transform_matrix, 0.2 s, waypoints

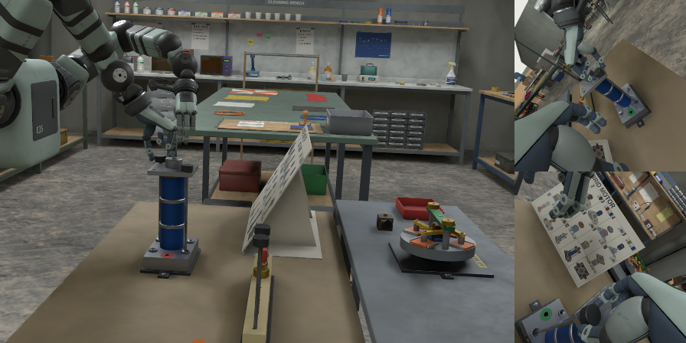R 398 -12 237, -1 0 -100, 97 25 -1, 16, tips 12 19 104, 14 58 105, 5 37 53, -8 36 47. L 412 172 251, 0 0 -100, -26 97 0, 52, tips 12 -7 105, 20 -71 105, 5 -71 105, -9 -34 55. Base. Camera 677 -1355 502, -4 98 -21, 100 5 4
right matrix: -0.253 0.967 -0.009 0.398 0.967 0.253 0.004 -0.012 0.006 -0.008 -1.000 0.237; gripper: 0.016; thumb: 0.012 0.019 0.104; index: 0.014 0.058 0.105; middle: 0.005 0.037 0.053; ring: -0.008 0.036 0.047
left matrix: -0.966 -0.259 0.000 0.412 -0.259 0.966 0.003 0.172 -0.001 0.003 -1.000 0.251; gripper: 0.052; thumb: 0.012 -0.007 0.105; index: 0.020 -0.071 0.105; middle: 0.005 -0.071 0.105; ring: -0.009 -0.034 0.055
base: 0.000 0.000 0.000

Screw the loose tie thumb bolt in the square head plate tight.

right matrix: -0.885 0.466 -0.011 0.398 0.466 0.885 -0.001 -0.012 0.010 -0.006 -1.000 0.238; gripper: 0.019; thumb: 0.012 0.017 0.105; index: 0.013 0.060 0.105; middle: 0.005 0.036 0.059; ring: -0.008 0.034 0.053
left matrix: -0.967 -0.253 -0.004 0.413 -0.253 0.967 0.002 0.174 0.003 0.003 -1.000 0.251; thumb: 0.013 -0.007 0.105; index: 0.020 -0.072 0.105; middle: 0.005 -0.072 0.105
base: 0.000 -0.001 0.000
